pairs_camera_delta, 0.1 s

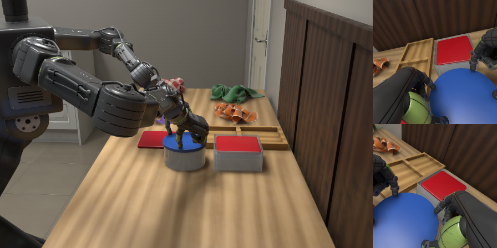R 17 58 1208, -10 75 65, 95 -12 28, 37, tips 15 11 124, 15 83 125, 6 43 74, -10 40 66, -21 39 59. L -20 20 1306, 11 99 5, -95 12 -28, 38, tips 14 -10 125, 15 -83 125, 6 -44 74, -9 -40 66, -21 -39 59. Base. Camera 591, 0 -93 -37

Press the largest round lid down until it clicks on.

R: position x=+1 y=-3 z=-9 rotation rx=-2.0 ry=+0.5 rz=-1.3 grip=-1 thumb thumb_x=+0 thumb_y=+1 thumb_z=+0 index index_x=+0 index_y=-1 index_z=+0 middle middle_x=+0 middle_y=+0 middle_z=+0 little little_x=+0 little_y=+0 little_z=+0 | L: position x=-3 y=-10 z=+4 rotation rx=+2.0 ry=+0.0 rz=+0.1 grip=-1 thumb thumb_x=+0 thumb_y=-1 thumb_z=+0 index index_x=+0 index_y=+1 index_z=+0 middle middle_x=+0 middle_y=+0 middle_z=+0 ring ring_x=+0 ring_y=+0 ring_z=+0 little little_x=+0 little_y=+0 little_z=+0 | base forward=+0 left=+0 turn_left=+0.0
